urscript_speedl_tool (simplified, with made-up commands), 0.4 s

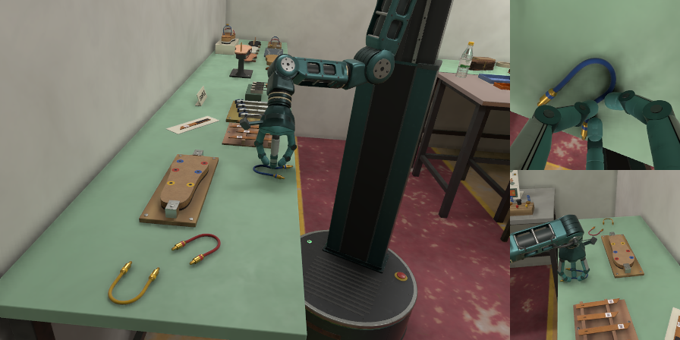R 76 441 892, 0 100 0, 10 0 100, 16, tips 0 -5 151, 19 11 152, -19 11 153. Base. Camera 458, 3 46 89, 100 -6 0

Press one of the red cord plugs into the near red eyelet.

speedl(in_tool([-0.001, 0.000, -0.029, 0.00, 0.00, 0.00]), a=5)
rq_move(225)
set_thumb([0.000, -0.002, 0.002])
set_index([0.000, 0.000, 0.000])
set_middle([0.000, 0.000, 0.000])
set_base([0.000, 0.000, 0.000])
